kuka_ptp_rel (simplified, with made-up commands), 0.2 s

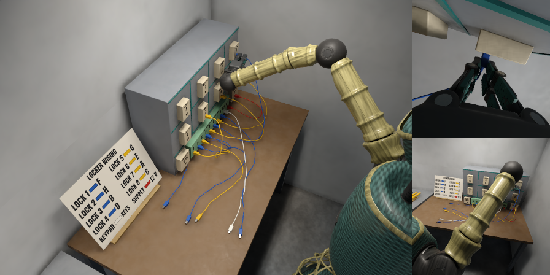R joints 132 23 14 82 -121 -91 35, 902 -585 342, 18 -98 0, 0 0 100, 14. Torso joints 546. Base. Camera 295 818 1265, 36 -61 -71, -86 -51 0

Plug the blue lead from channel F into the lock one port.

PTP_REL {A1 0.26, A2 0.13, A3 -0.16, A4 0.27, A5 -0.05, A6 0.05, A7 0.06}
GRIP(0.0)
SET_base({forward 0.1, left 0.0, turn_left 0.07})
